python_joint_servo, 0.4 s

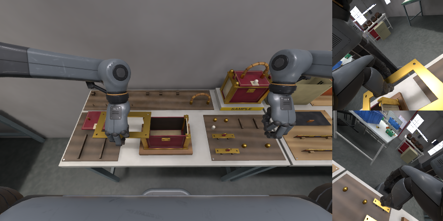R joints 104 95 -126 104 -64 96 16, 356 -370 968, 1 0 -100, -100 -1 -1, 32, tips 17 22 123, 26 71 125, 6 71 124, -13 40 67. L joints 96 70 -111 114 -53 82 47, 332 163 954, 0 1 -100, 100 0 0, 18, tips 16 -28 123, 25 -63 125, 6 -63 124, -13 -42 57. Torso joints 661. Base. Head 0 55. Camera 123 0 1405, 57 0 -82, 0 -100 0
right.servo_j([1.811, 1.650, -2.202, 1.815, -1.121, 1.673, 0.271])
right.gripper.move(0.032)
right.move_thumb(0.017, 0.022, 0.123)
right.move_index(0.026, 0.071, 0.125)
right.move_middle(0.006, 0.071, 0.124)
right.move_ring(-0.013, 0.040, 0.067)
left.servo_j([1.668, 1.220, -1.942, 1.985, -0.933, 1.435, 0.813])
left.gripper.move(0.018)
left.move_thumb(0.016, -0.028, 0.123)
left.move_index(0.025, -0.063, 0.125)
left.move_middle(0.006, -0.063, 0.124)
left.move_ring(-0.013, -0.042, 0.057)
torso.move(0.661)
base.move(0.000, 0.000, 0.000)
head.move(-0.001, 0.960)

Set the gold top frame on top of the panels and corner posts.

right.servo_j([1.811, 1.651, -2.202, 1.816, -1.121, 1.673, 0.271])
right.move_index(0.025, 0.070, 0.125)
left.servo_j([1.694, 0.938, -1.847, 1.861, -0.815, 1.395, 0.962])
left.gripper.move(0.004)
left.move_thumb(0.020, -0.054, 0.114)
left.move_index(0.024, -0.048, 0.120)
left.move_middle(0.006, -0.053, 0.120)
left.move_ring(-0.013, -0.041, 0.057)
head.move(0.001, 0.960)
